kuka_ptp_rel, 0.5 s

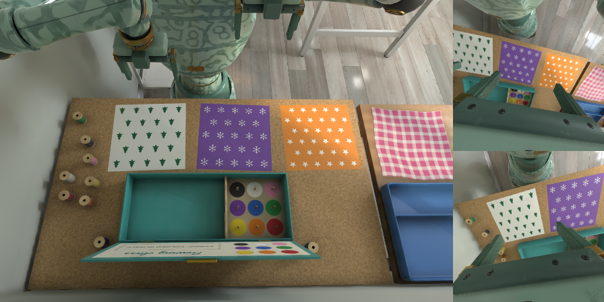R joints 112 30 -76 127 -112 123 -123, 337 -92 271, 0 0 -100, 0 100 0, 110. L joints 129 48 -70 128 -99 137 -141, 295 182 372, 0 1 -100, 0 100 1, 110. Torso joints 277. Base. Camera 775 77 842, -37 3 -93, 1 100 3

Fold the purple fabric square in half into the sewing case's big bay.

R: PTP_REL {A1 -0.18, A2 1.29, A3 0.33, A4 0.86, A5 0.23, A6 -0.11, A7 -0.32}
L: PTP_REL {A1 0.09, A2 -1.50, A3 0.02, A4 -0.51, A5 0.04, A6 -0.07, A7 1.01}
SET_base({forward 0.1, left 75.9, turn_left -0.06})
